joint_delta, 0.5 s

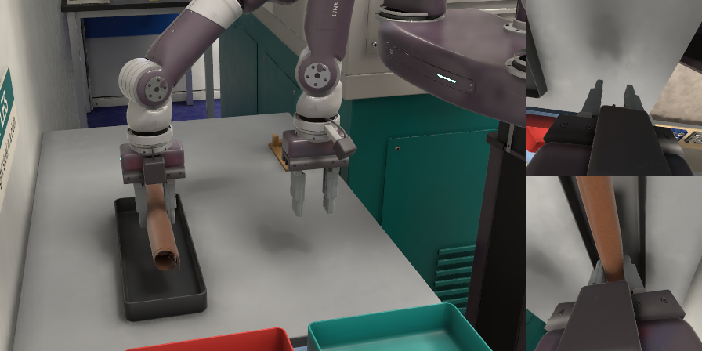R joints -14 73 22 33 0 53 -69, 587 -61 79, -1 -1 -100, 99 -13 -1, 33. L joints -28 36 35 100 -1 8 -70, 354 34 103, 0 0 -100, -99 14 0, 40. Torso joints 821. Base. Camera 780 920 608, -33 -85 -42, -93 36 0

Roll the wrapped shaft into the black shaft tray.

R501558449506501486499467 L500504484513501499499500 T497 B500500500
